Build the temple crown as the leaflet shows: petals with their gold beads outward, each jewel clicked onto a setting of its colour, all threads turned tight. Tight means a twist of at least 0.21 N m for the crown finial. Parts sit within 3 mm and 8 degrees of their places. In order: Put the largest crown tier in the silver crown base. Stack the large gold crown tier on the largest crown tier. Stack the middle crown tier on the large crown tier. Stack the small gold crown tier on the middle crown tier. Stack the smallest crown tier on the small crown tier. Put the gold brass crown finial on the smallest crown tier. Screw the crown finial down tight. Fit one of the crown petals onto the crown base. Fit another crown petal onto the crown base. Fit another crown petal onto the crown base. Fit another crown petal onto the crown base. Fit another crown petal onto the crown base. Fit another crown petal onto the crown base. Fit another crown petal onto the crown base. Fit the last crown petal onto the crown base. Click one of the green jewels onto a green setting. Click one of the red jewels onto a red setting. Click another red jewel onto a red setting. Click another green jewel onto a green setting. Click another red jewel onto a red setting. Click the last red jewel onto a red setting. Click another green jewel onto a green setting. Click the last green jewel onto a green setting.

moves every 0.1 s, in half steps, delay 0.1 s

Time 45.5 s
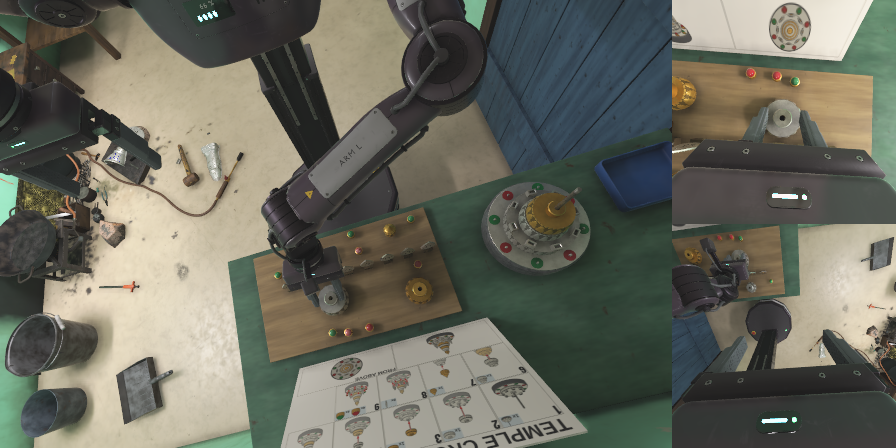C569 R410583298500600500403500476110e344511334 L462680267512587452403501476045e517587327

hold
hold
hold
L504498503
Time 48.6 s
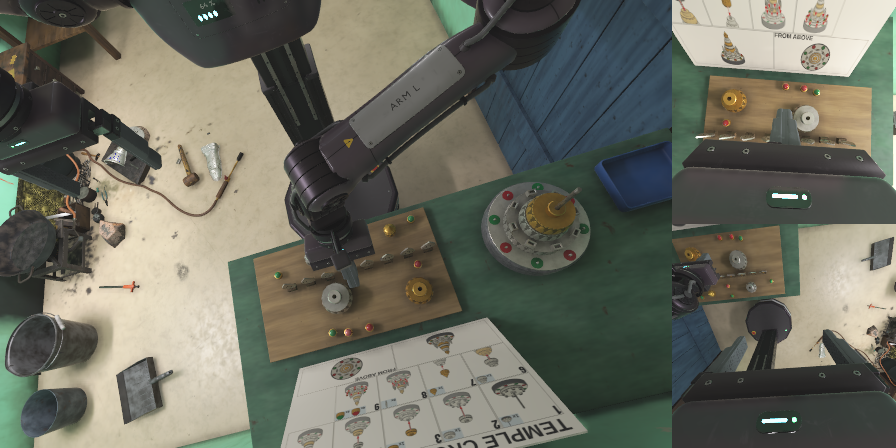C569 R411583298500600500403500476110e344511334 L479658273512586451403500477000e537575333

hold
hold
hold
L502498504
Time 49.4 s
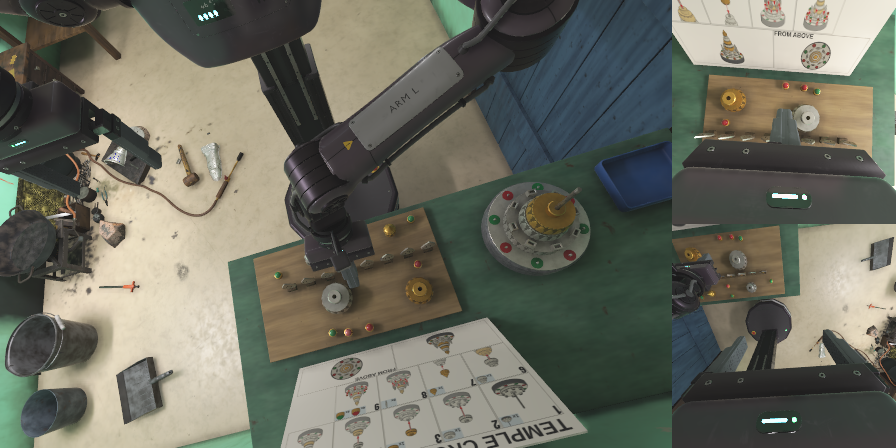C569 R410583298500600500403500476110e344511334 L476663272512586451403500477000e532578331

L435564482500500500540
L454560489500500500540
L478546496498500501527
L495530503
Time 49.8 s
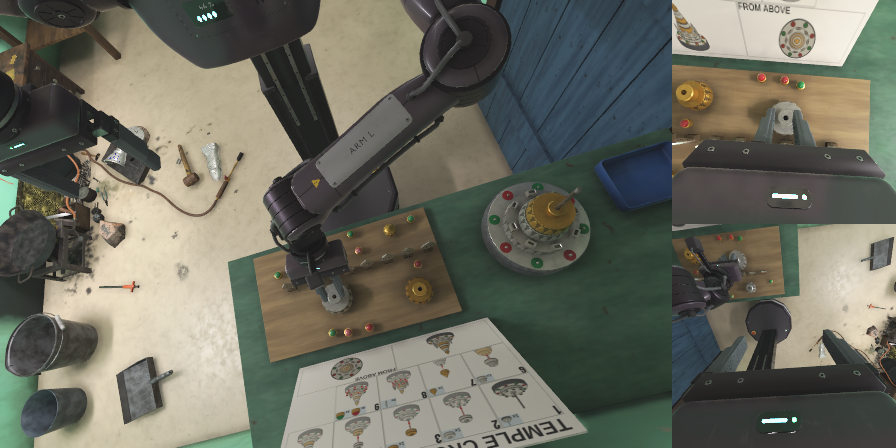C569 R410584298500600500403500476110e344511334 L463676268512587452403501476040e520586328

L502516504
hold
hold
hold
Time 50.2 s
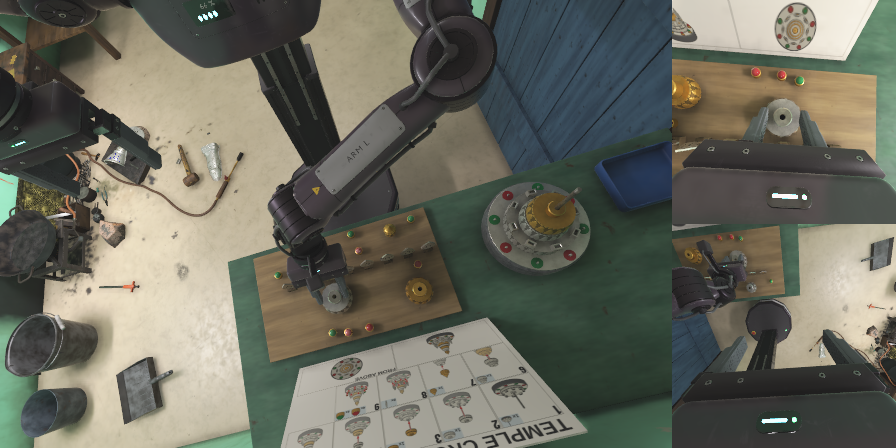C569 R410583298500600500403500476110e344511334 L464680268512586451403500476045e520587328

hold
L504506503
L506516504
L506518504
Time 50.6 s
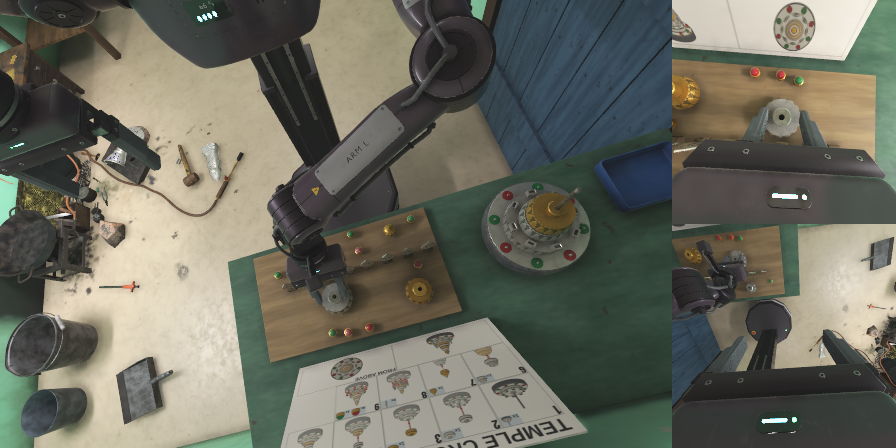C569 R410584298500600500403500476110e344511334 L464681268512586451403500476045e519587328

L501512502
L501506502
hold
L502498504501500502500
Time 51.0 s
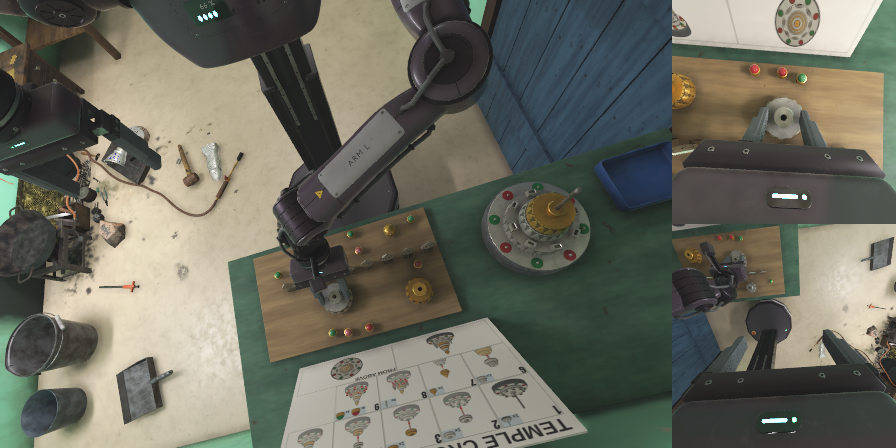C569 R410584298500600500403500476110e344511334 L464683268512586451403500477045e519588328

L502498504501500502460
L503498501500500500460
L501498502500500500460
hold
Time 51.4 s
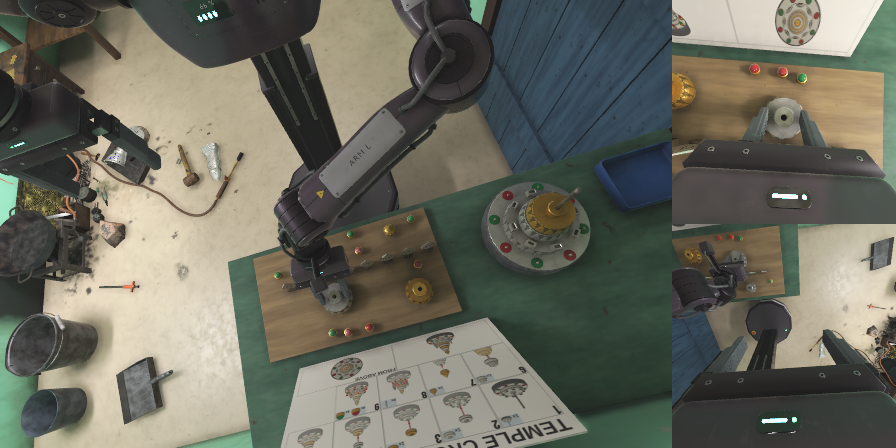C569 R410584298500600500403500476110e344511334 L464683268512587452403500477044e519588328

L502498504500500500464
hold
L502496504
L504476504
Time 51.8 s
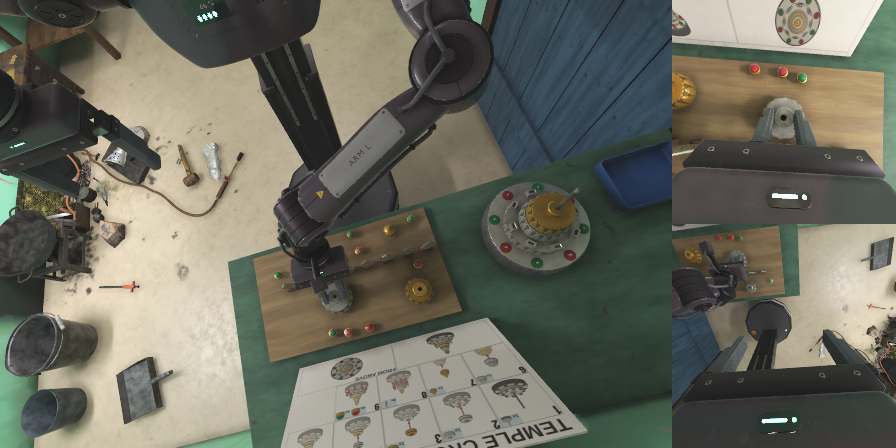C569 R410584298500600500403500476110e344511334 L464683268512587452403500477029e519588328

L513452504
L539434507
L566426511
L581426515e575450525
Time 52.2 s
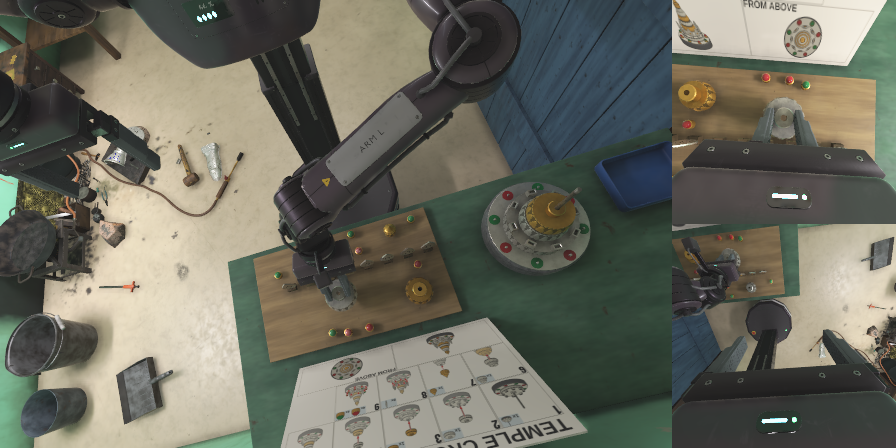C569 R410584298500600500403500476110e344511334 L472670269511587452403500477029e529581330

L589432516e577450533
L591436517e573456542
L590438519e575462552
L591440521e572460558
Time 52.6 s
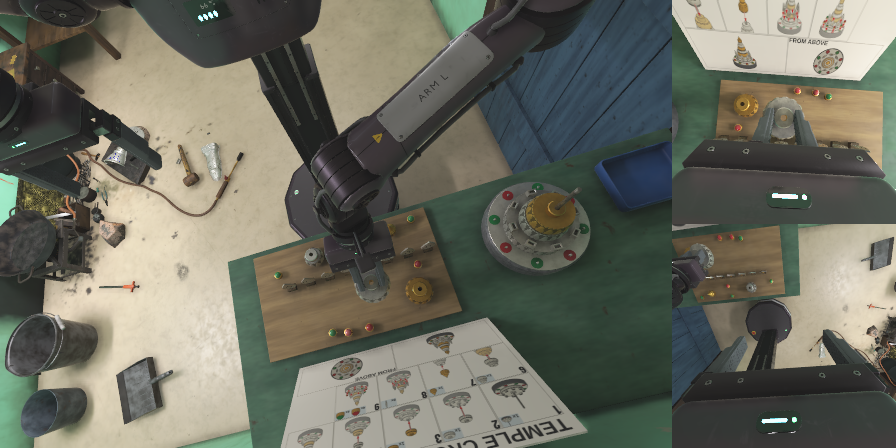C569 R410584298500600500403500476110e344511334 L491656272511587452403500477029e546571340

L593442525
L592444527
L591446530
L591446530
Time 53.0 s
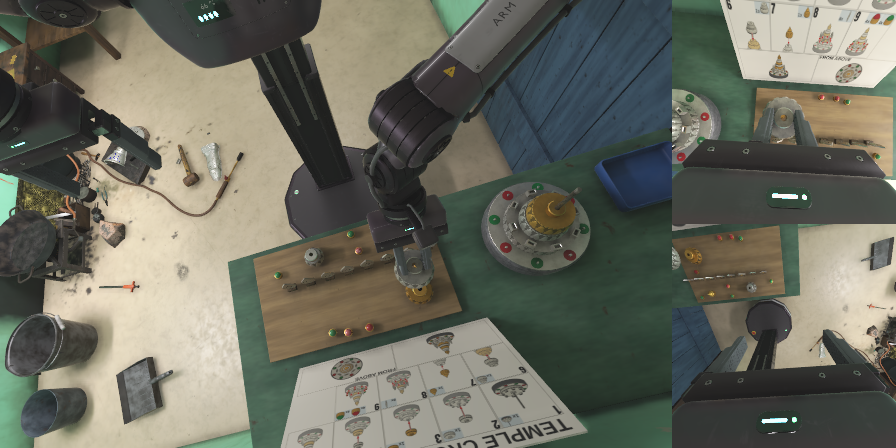C569 R410583298500600500403500476110e344511334 L512644278511587452403500477029e561564356

L592448532
L592450536
L591452539
L591454539
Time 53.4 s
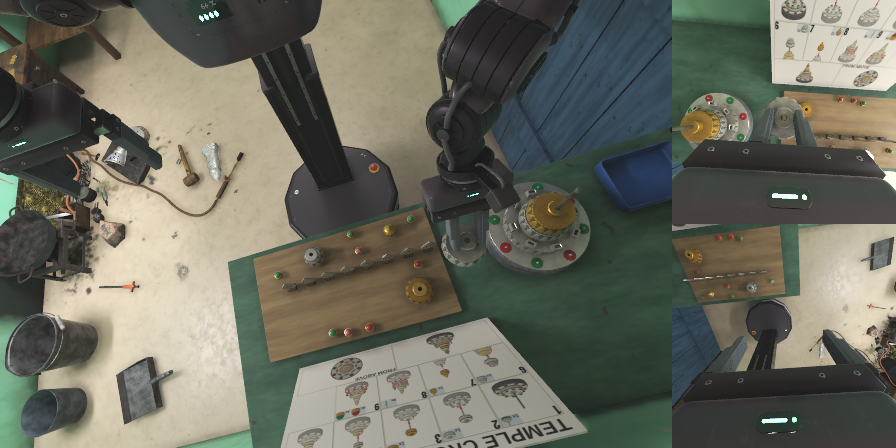C569 R410583298500600500403500476110e344511334 L532633285511587452403500477029e569561377

L591456542
L591458543
L592462545
L594468549
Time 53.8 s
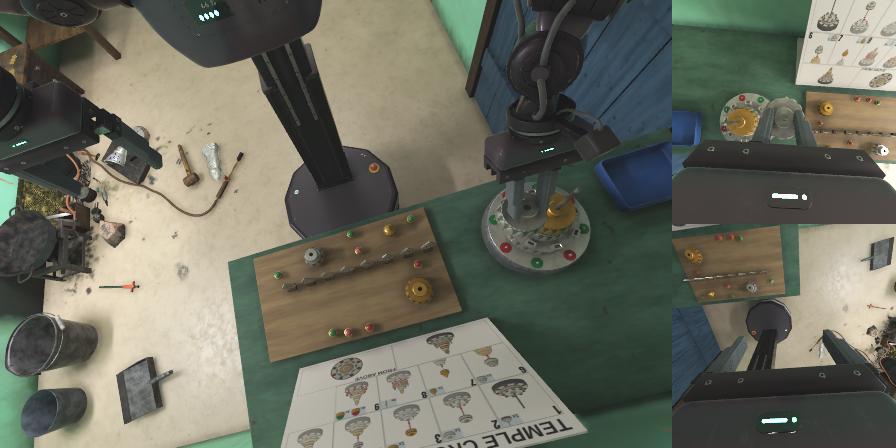C569 R411583298500600500403500476110e344511334 L553624295511587452403500477029e571561397

L591478548
L581498540
L567518531
L539538516
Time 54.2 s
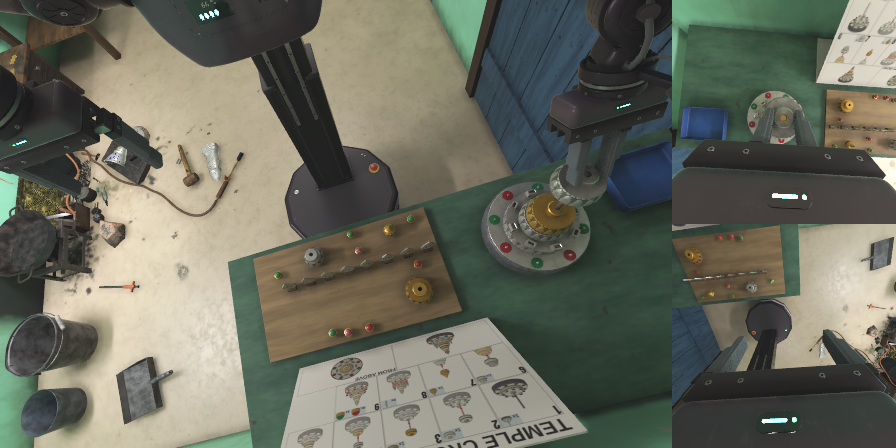C569 R411583299500600500403500476110e344511333 L571624303511587452403500477029e570562410

L515546504
L502538499
L498522501
L496508502
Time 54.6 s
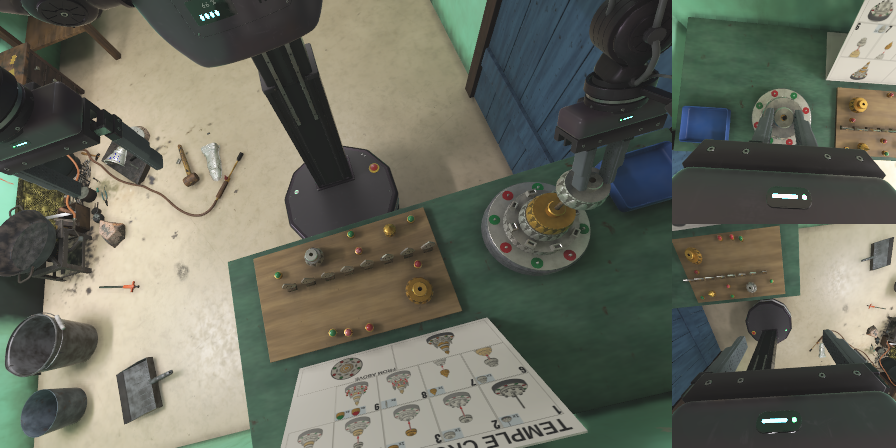C569 R411584298500600500403500476110e344511333 L574632303511587452403500477029e570562411

hold
hold
hold
hold
hold
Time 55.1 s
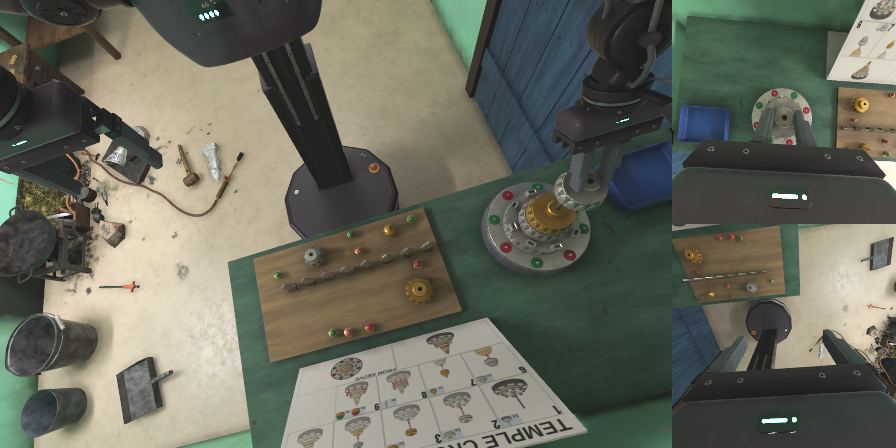C569 R411583298500600500403500476110e344511333 L573633303511587452403500477029e570562411

L494496501
L492496502
L494496501
hold
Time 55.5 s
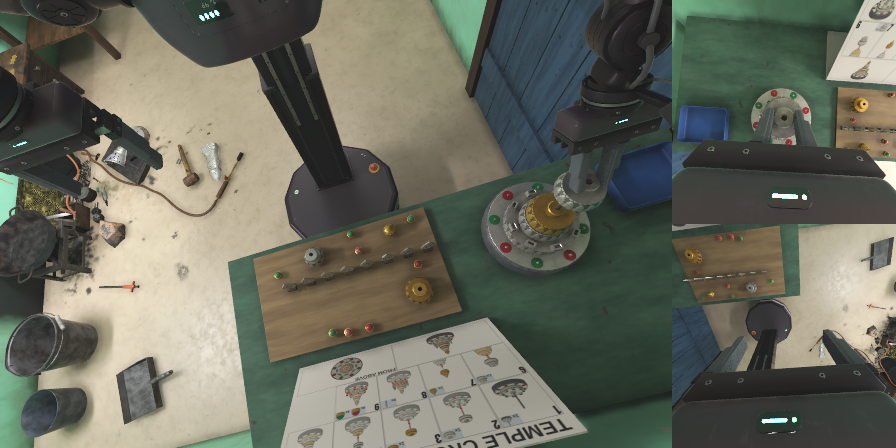C569 R411583298500600500403500476110e344511333 L573633303511587452403500477029e570562411

hold
L496500502
L496502502
L496508502
L496510502
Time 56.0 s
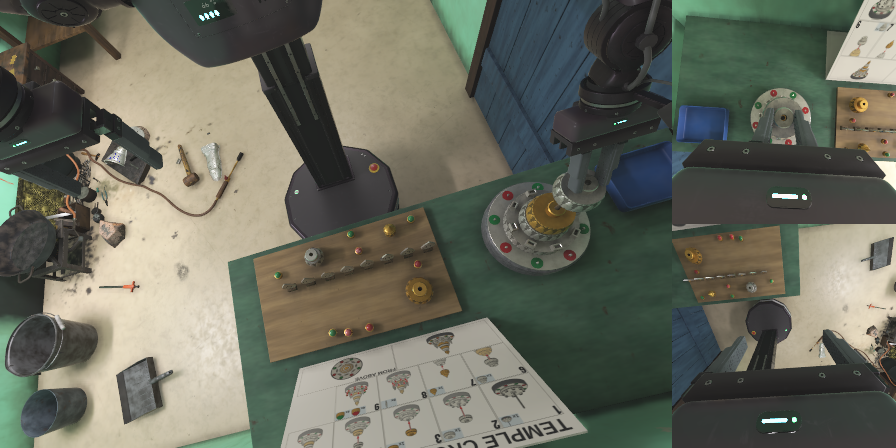C569 R411583298500600500403500476110e344511333 L573633303511587452403500477029e570562410

L496510502
L498508501
L498508501
L496506502
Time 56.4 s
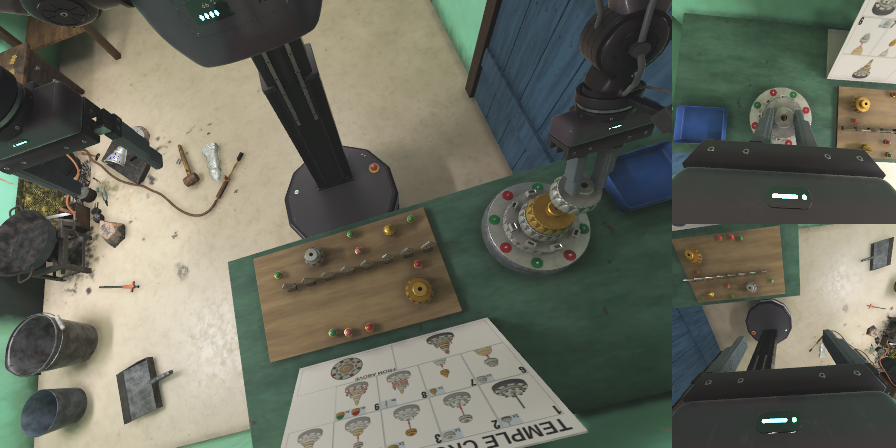C569 R411583298500600500403500476110e344511333 L573636303511587452403500477029e570562410

L497506504
hold
hold
L496504502
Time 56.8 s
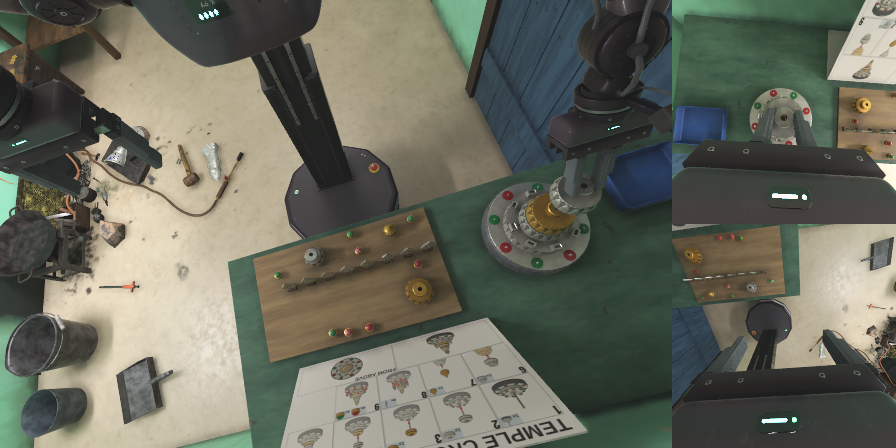C569 R410583298500600500403500476110e344511333 L573636303512586451403500477028e570562410

L496500502
L497500504
L498500505
hold
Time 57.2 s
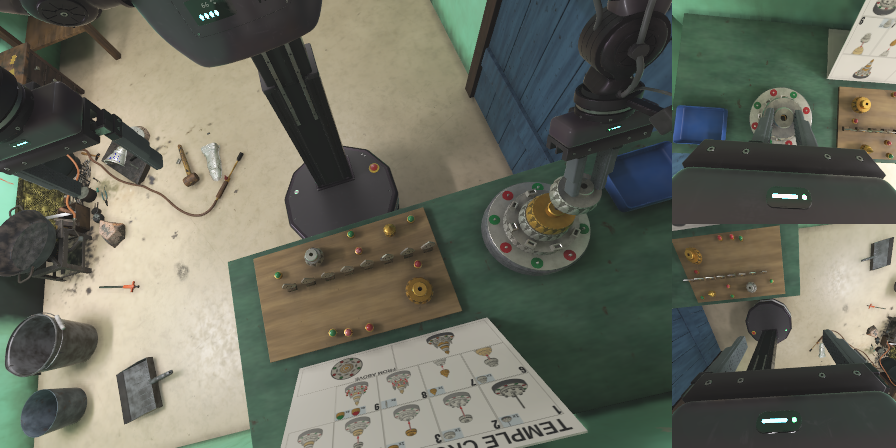C569 R411583298500600500403500476110e344511333 L573636303511587451403500477028e570562410

hold
L498500501
L497500499
hold
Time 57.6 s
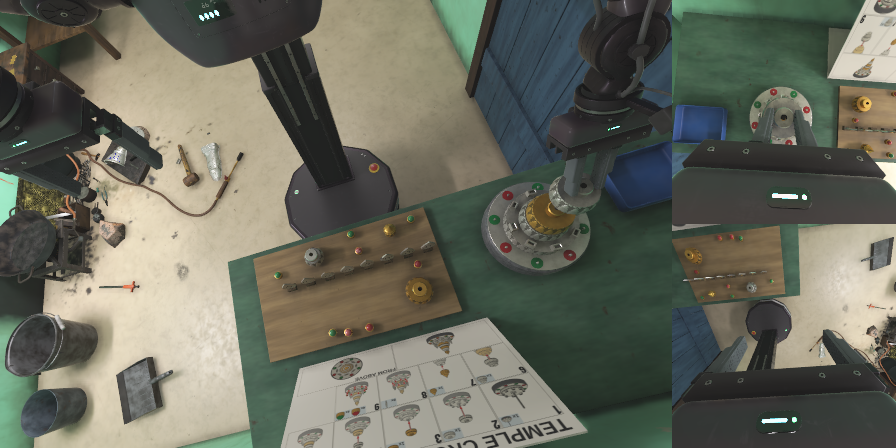C569 R411583298500600500403500476110e344511334 L573637303511587452403500477028e570562410

hold
hold
L496522502
L496548502
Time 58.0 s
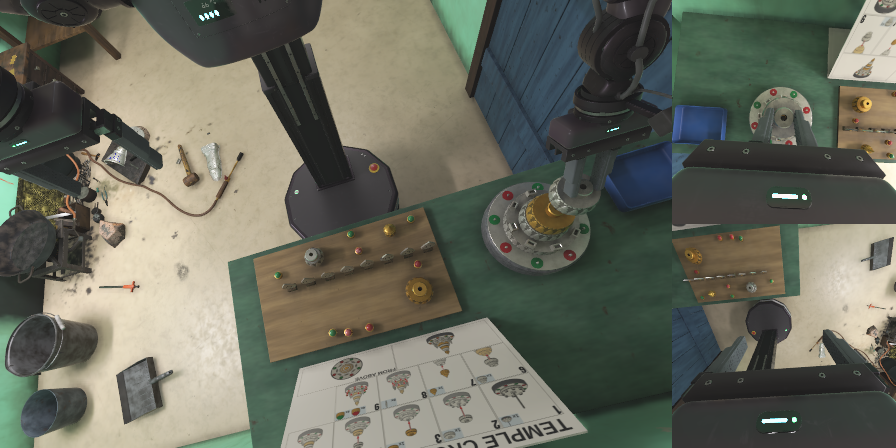C569 R411583298500600500403500476110e344511333 L573639303511587452403500477028e570562410

L496564502
L496566502
L496550502
L496530502499500498517
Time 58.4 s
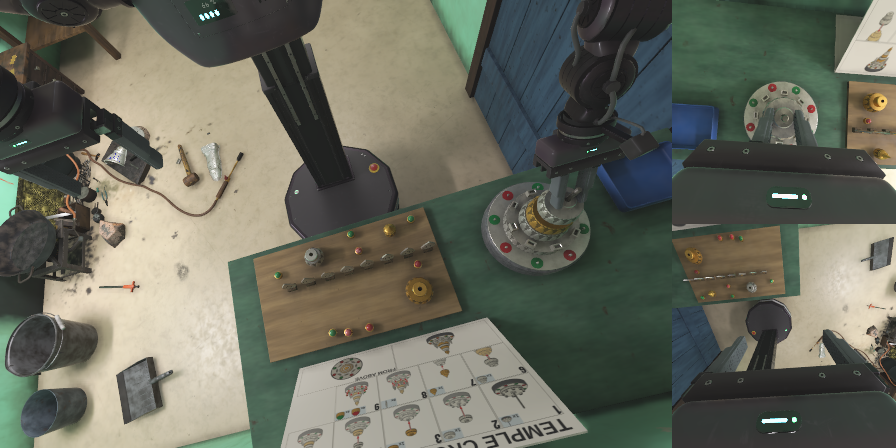C569 R411583298500600500403500476110e344511333 L573652303511587452403500477028e570564407

L496512502
hold
hold
hold
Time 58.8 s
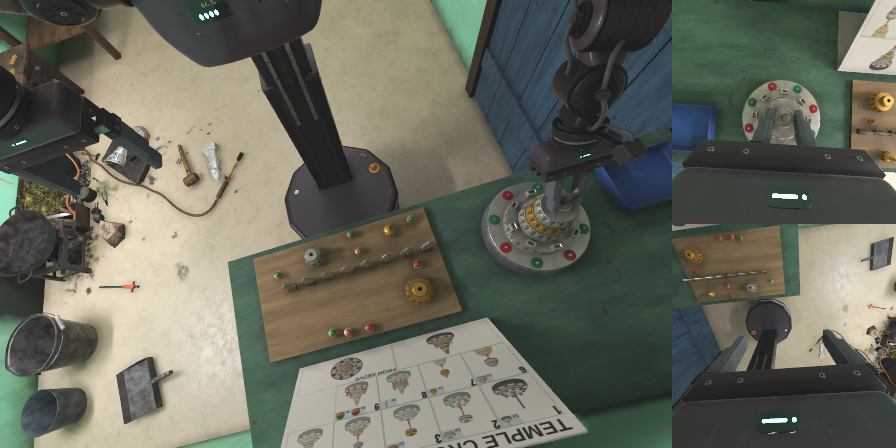C569 R411583298500600500403500476110e344511333 L573654303512587452403500477043e570564406

hold
L497494504
L496476513
L492458524
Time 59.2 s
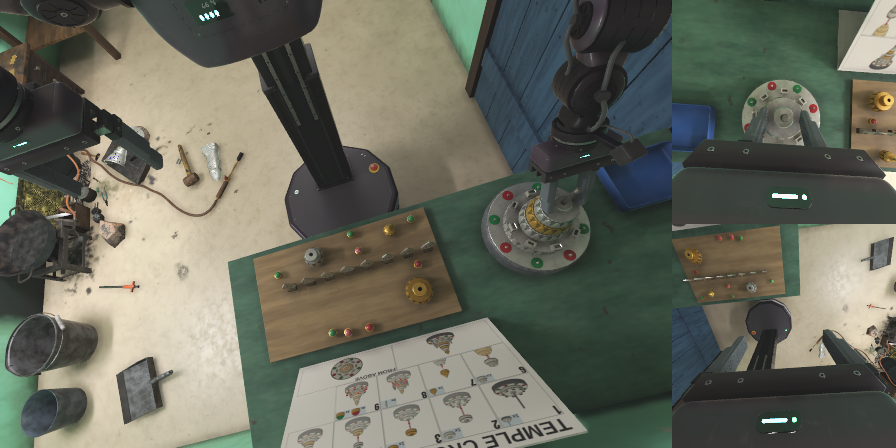C569 R411583298500600500403500476110e344511334 L572652304512587452403500477045e570564408

L489444535
Re501500497 L480436537e489500544
L459444521
L433458496
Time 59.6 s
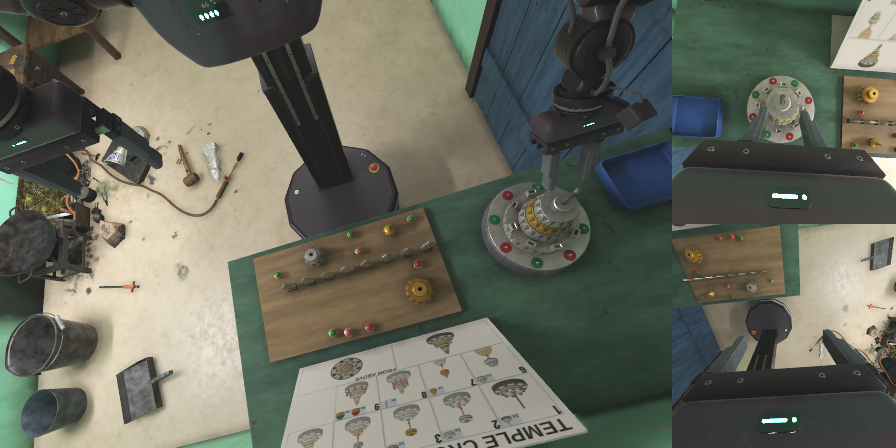C569 R411583299500600500403500476110e344511333 L568640310512586451403500477045e568563416

L414482472
L404500452
L405516445
L408528443
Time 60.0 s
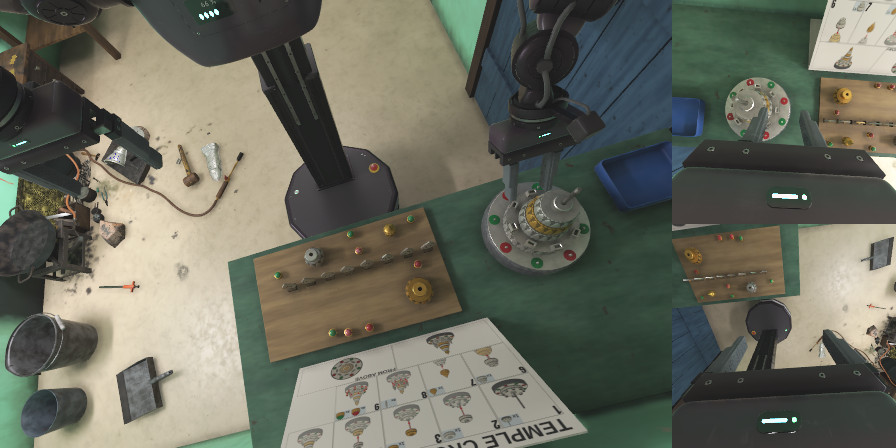C569 R411584298500600500403500476110e344511333 L548640301512587452403500477045e571563401

L414538445e499502384
L417546446498500501500
L421552446
L424560447
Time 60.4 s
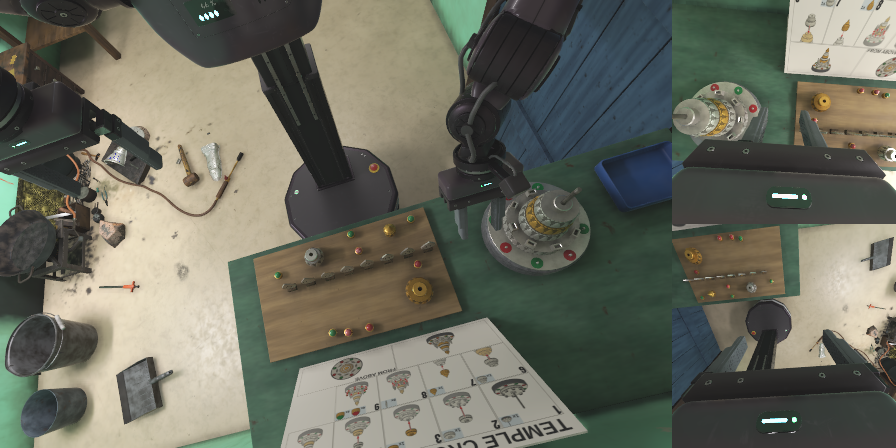C569 R411583298500600500403500476110e344511333 L531650288512587451403500476045e569565376

L428564447
L434570450
L440574452
L444576456e448542428
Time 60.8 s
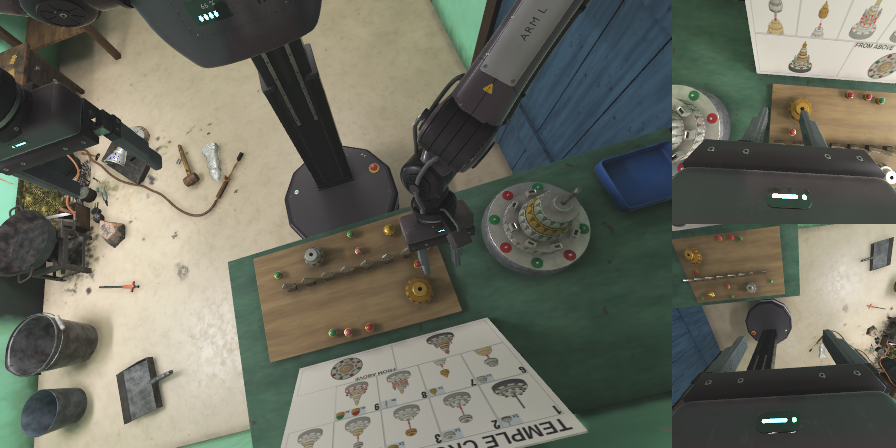C569 R410584298500600500403500476110e344511334 L516666276512587452403500476045e560573356

L461568468e455534447
L476556479
L491538491
L499522498
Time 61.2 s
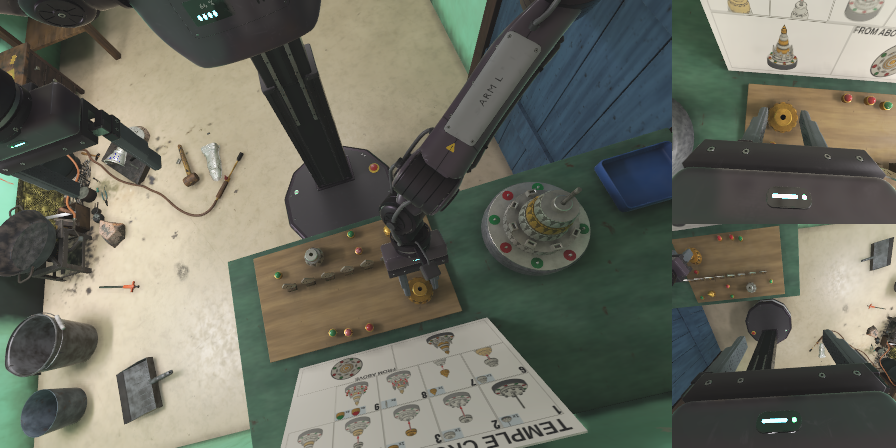C569 R410584298500600500403500476110e344511333 L509679271512587452403500476045e552579348

L503510501
hold
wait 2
L499498503
hold
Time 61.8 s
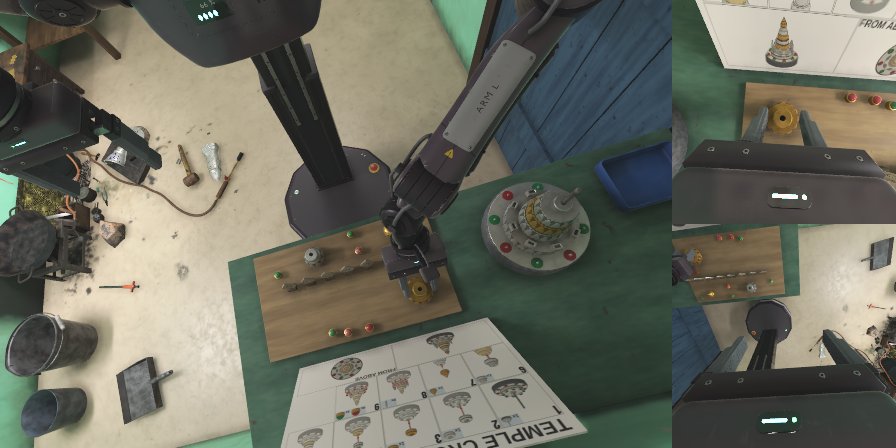C569 R410583298500600500403500476110e344511333 L510680271512587451403500477045e552580348

L502498504
hold
L502498504
hold
hold
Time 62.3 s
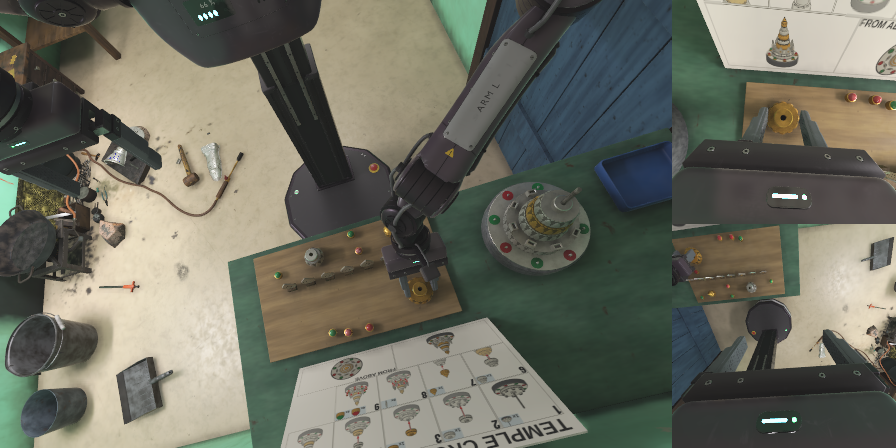C569 R410583298500600500403500476110e344511333 L510680271512587451403500477045e552580348

L499508503
L502516504
L502518504
L501514502
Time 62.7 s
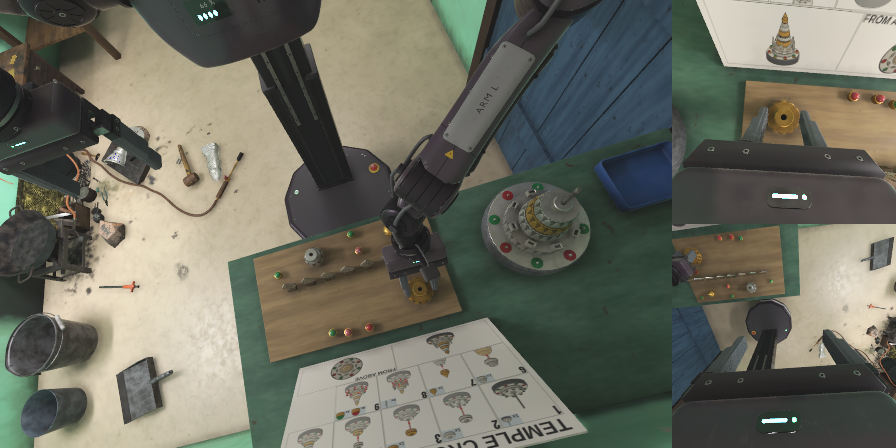C569 R410583298500600500403500476110e344511333 L510682271512587451403500477045e552581348

hold
hold
L499498503500500500460
L499498503500500500460
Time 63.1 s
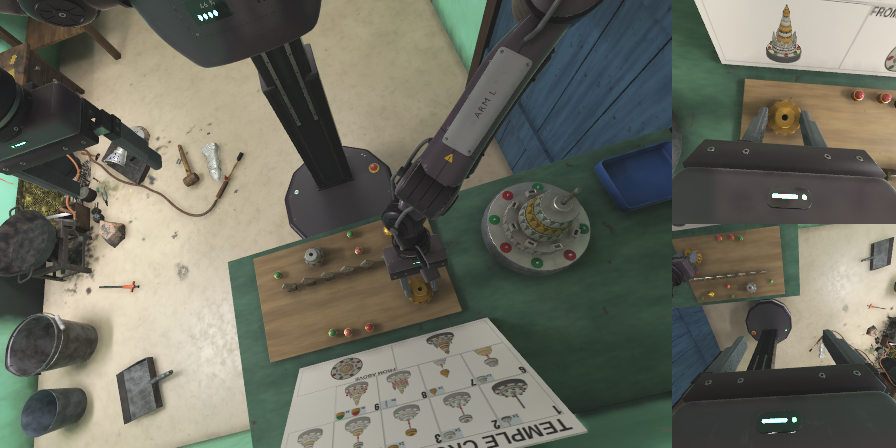C569 R410583298500600500403500476110e344511333 L510684271512587451403500477045e551582348

L498498501500500500460
hold
L499498503500500500463
hold
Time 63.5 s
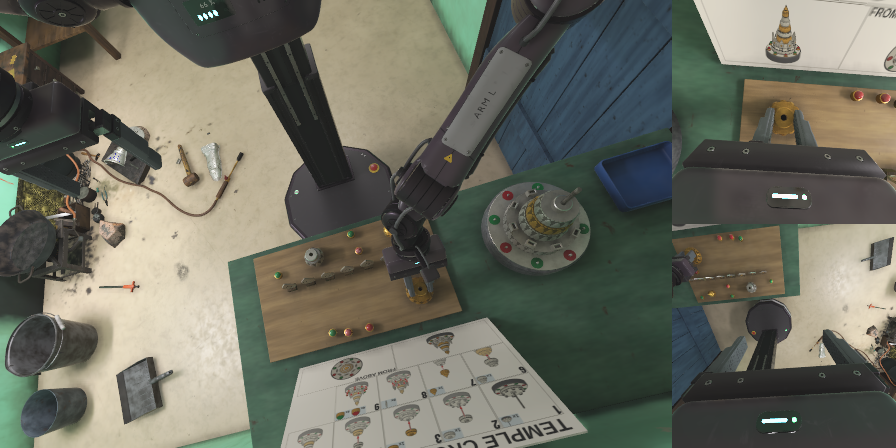C569 R410583298500600500403500476110e344511333 L510684271512587451403500477027e551582348

L501496502
L504476503
L507450505
L522426513
L538412521
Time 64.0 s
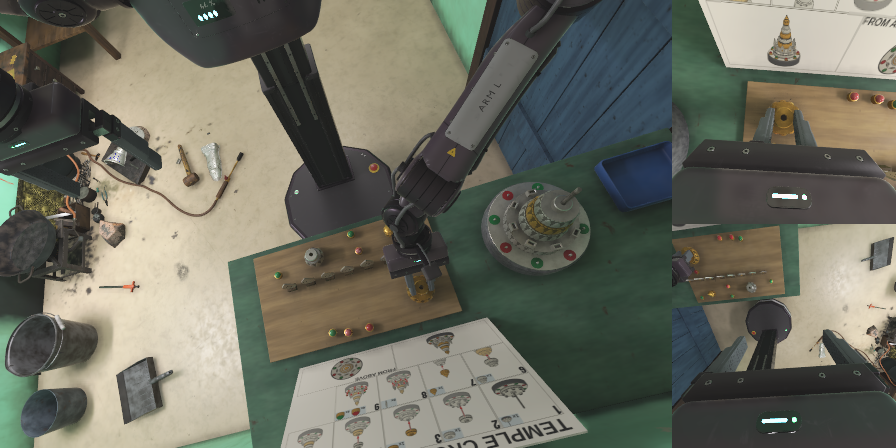C569 R410584298500600500403500476110e344511333 L511677272512587451403500477027e555577351

L550410528
L556412530e541452553
L561414532e537454560
L564418533e533462566
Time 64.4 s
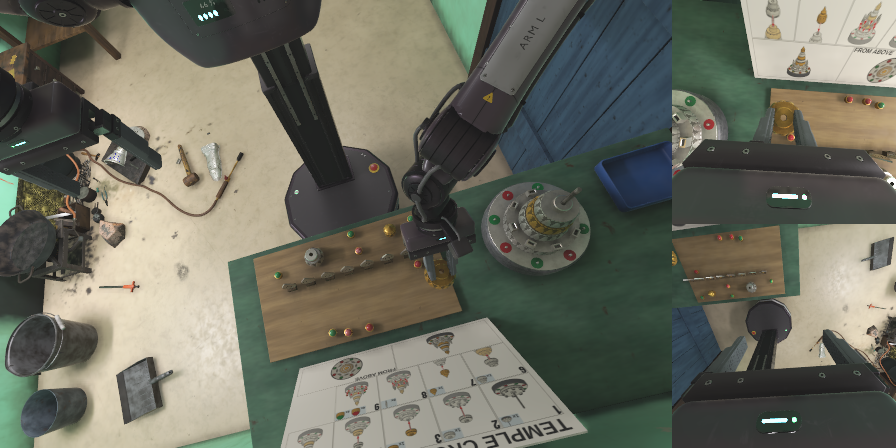C569 R410584298500600500403500476110e344511334 L522657278511586451403500477027e565567364

L567422535e530468572
L570424536
L573428537
L574432541
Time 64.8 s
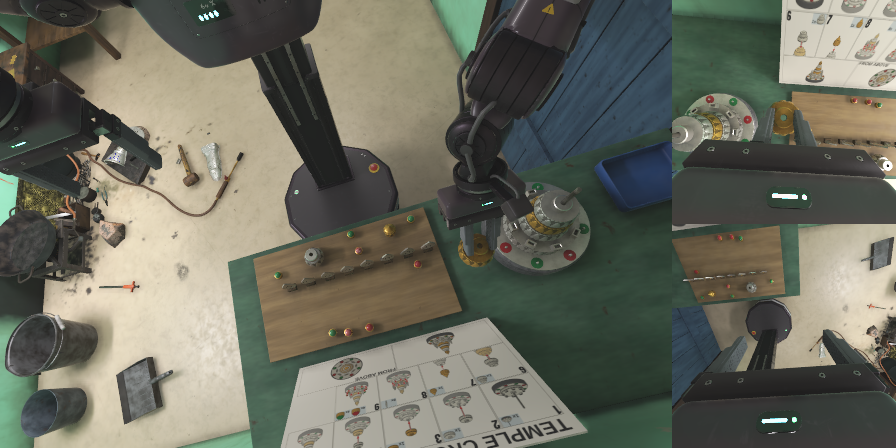C569 R410583298500600500403500476110e344511333 L537641285511587451403500477027e570561382

L577438542
L580444543
L585452544
L588464545
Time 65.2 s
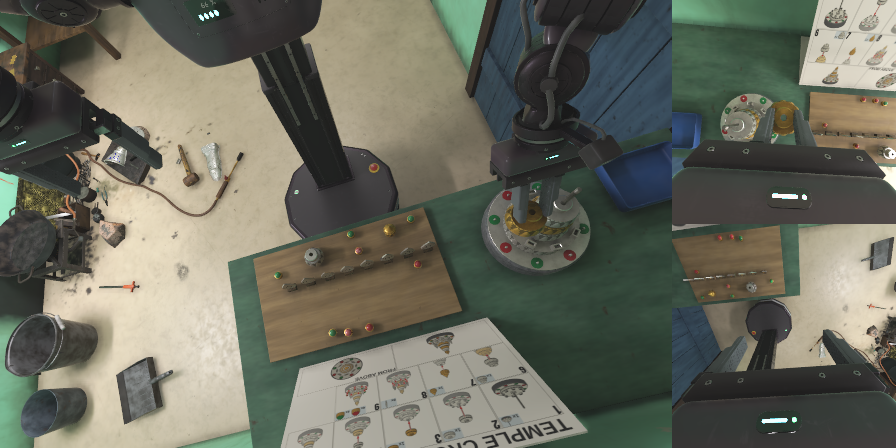C569 R411583298500600500403500476110e344511333 L555628294511587451403500477027e571561400

L582482542
L569504539
L544526525
L516540510
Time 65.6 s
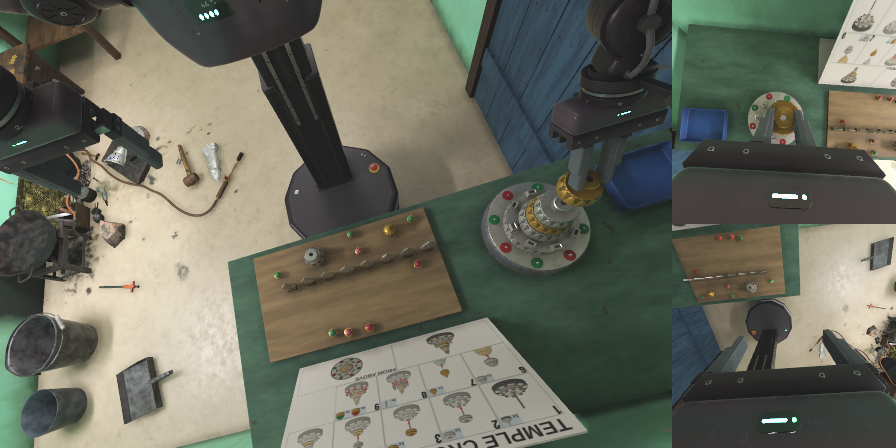C569 R411583298500600500403500476110e344511333 L572626303511587451403500477027e570562411

L501534502
L498520501
L496508502
hold
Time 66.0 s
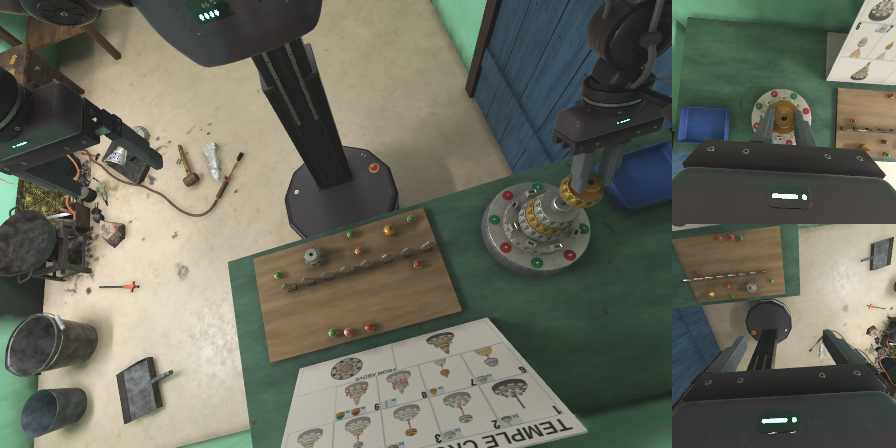C569 R411584298500600500403500476110e344511333 L573633303512587452403500477027e570562411

L497498504
hold
hold
hold
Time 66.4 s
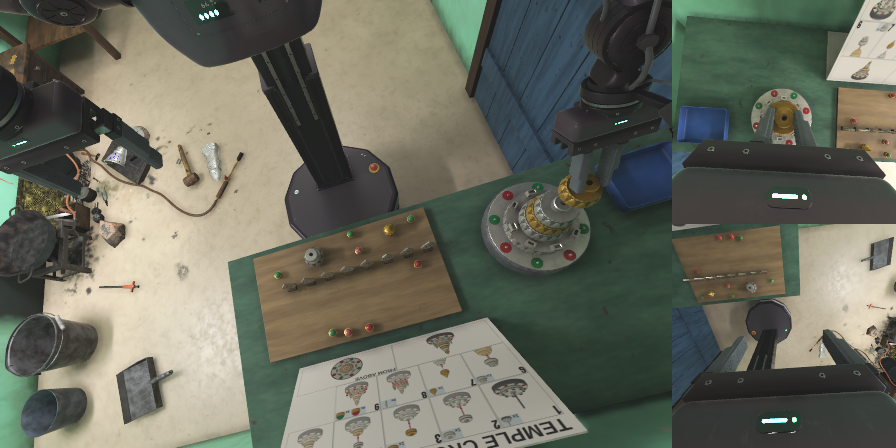C569 R411583298500600500403500476110e344511333 L573633303512587451403500477027e570562411

L496496500
L496496500
L496496500
hold
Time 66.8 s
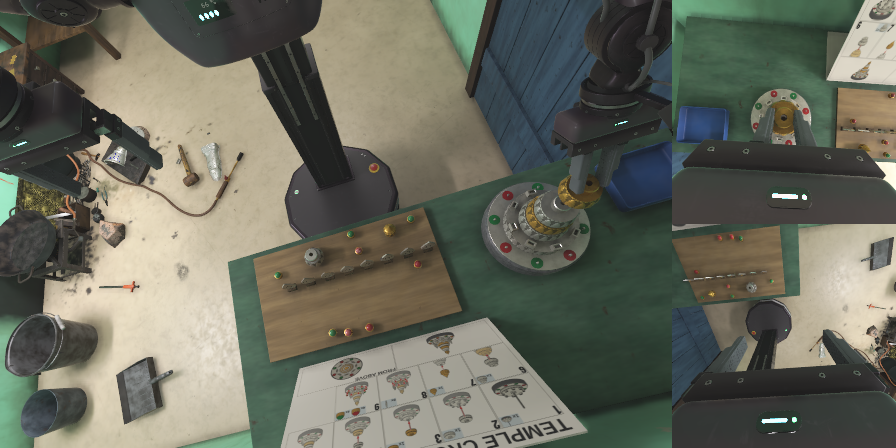C569 R411583298500600500403500476110e344511333 L573633303512587451403500477027e570562410

hold
L496500502
L495504503
L496508504
L497510504
L497516504
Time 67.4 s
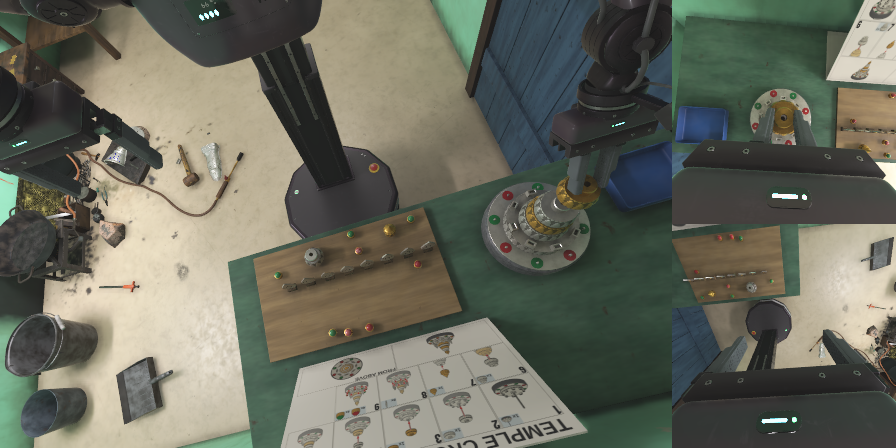C569 R411583298500600500403500476110e344511333 L573634303512586451403500477027e570562411

L497520504
L499524503
L499528503
hold
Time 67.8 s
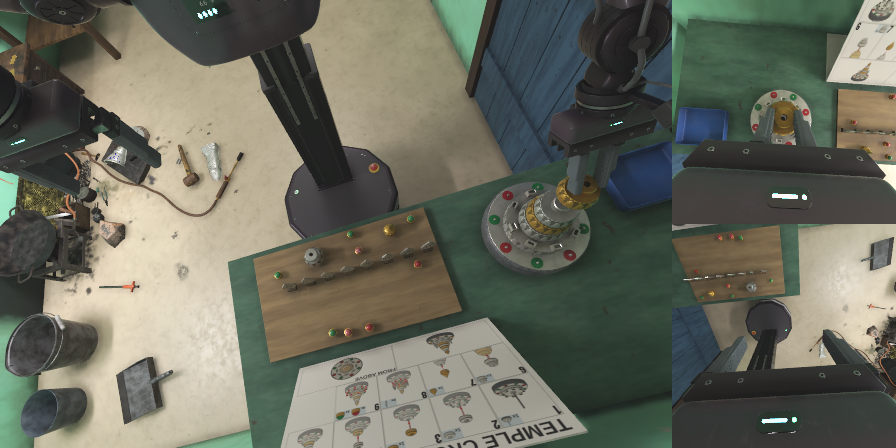C569 R410583299500600500403500476110e344511333 L573634302512586450403500476027e570562410

hold
hold
hold
L497510504
